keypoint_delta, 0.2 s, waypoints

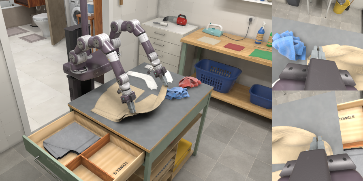R 18 955 1295, 33 91 -25, -61 0 -79, 6. L 261 900 1572, 48 79 -38, -62 0 -79, 5. Base. Camera 1911, 2 52 85, 100 -4 0

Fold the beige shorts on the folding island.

R487492510509496497503496490 L476485515503496495508496502
